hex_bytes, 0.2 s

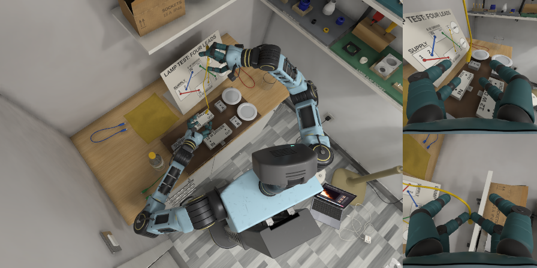R 25 698 565, -90 34 29, -35 -94 2, 66, tips 19 -41 131, 19 41 131, -19 8 126, -19 -8 127. L 4 1054 458, 39 28 88, 92 0 -40, 65, tips 19 42 131, 19 -40 131, -19 -25 130, -19 25 130. Base. Camera 1260, 0 94 35, 100 0 0

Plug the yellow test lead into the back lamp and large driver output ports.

80080080080080080067580080080080080080080080080080080080080080080080080080067A800800800800800800800800800800800800800800800
